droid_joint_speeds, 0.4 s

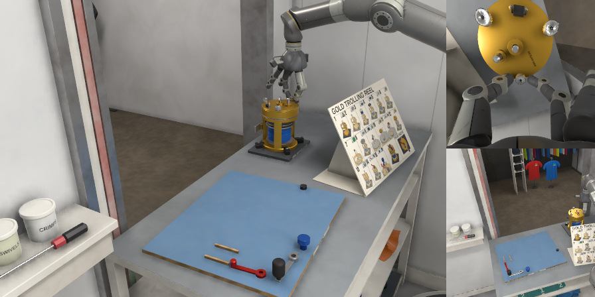R joints 0 63 -31 47 2 90 -19, 787 -151 1007, 0 0 -100, 87 -50 0, 27, tips 0 -27 176, 30 124 157, 0 24 178, -30 125 157. Torso joints 818. Base. Camera 98 1320 1522, 52 -75 -41, -83 -56 -4

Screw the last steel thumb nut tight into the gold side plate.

[-0.01, -0.01, 0.01, 0.02, 0.00, -0.02, -0.06, 0.84, 0.000, 0.008, 0.000, 0.000, 0.000, 0.000, 0.000, -0.008, 0.000, 0.000, 0.000, 0.000, 0.000, 0.000, 0.000, 0.000]
